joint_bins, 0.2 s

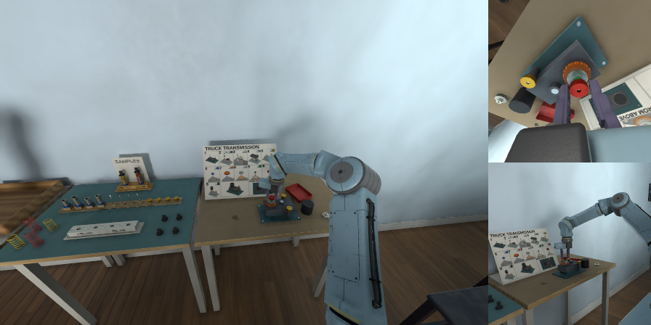R joints 30 52 47 81 -61 76 -150, 654 -44 914, 0 0 -100, 47 89 0, 27. Torso joints 475. Camera 30 175 1487, 86 -10 -51, -11 -99 0

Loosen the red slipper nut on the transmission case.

114 116 99 133 158 111 190 133 129
